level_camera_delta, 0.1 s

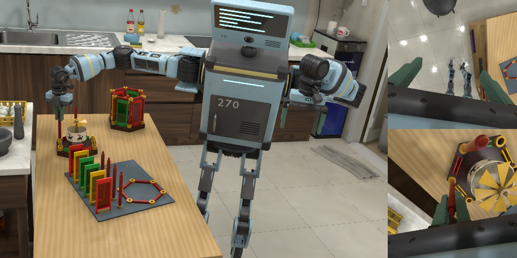R -533 876 1946, 0 100 -1, 98 0 -17, 13. L 421 565 1380, 0 100 0, -99 0 15, 110. Base. Camera 1025, 5 41 91, 99 -11 0

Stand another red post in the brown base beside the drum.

R500500500500500500517 B500500500
